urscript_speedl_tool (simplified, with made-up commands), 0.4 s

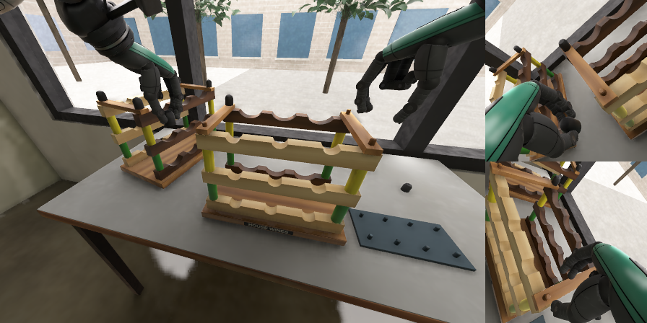R 240 91 293, 1 100 1, -45 0 89, 41, tips 14 19 125, 24 75 125, 6 74 125, -10 40 66, -21 39 60. L -160 126 362, 0 100 0, -31 0 -95, 17, tips 15 -31 124, 25 -62 125, 6 -64 125, -10 -43 56, -22 -42 51. Base. Head -1 20. Camera 1203, 0 56 83, 100 0 0

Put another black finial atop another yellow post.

right: speedl(in_tool([0.000, 0.000, 0.000, 0.00, 0.00, 0.00]), a=5)
right: rq_move(146)
right: set_thumb([0.000, 0.000, 0.000])
right: set_index([0.000, 0.000, 0.000])
right: set_middle([0.000, 0.000, 0.000])
right: set_ring([0.000, 0.000, 0.000])
right: set_little([0.000, 0.000, 0.000])
left: speedl(in_tool([0.145, -0.052, -0.026, 0.00, 0.00, 0.00]), a=5)
left: rq_move(249)
left: set_thumb([0.000, 0.000, 0.000])
left: set_index([0.000, 0.000, 0.000])
left: set_middle([0.000, 0.000, 0.000])
left: set_ring([0.000, 0.000, 0.000])
left: set_little([0.000, 0.000, 0.000])
set_base([0.000, 0.000, 0.000])
set_head([0.00, 0.00])
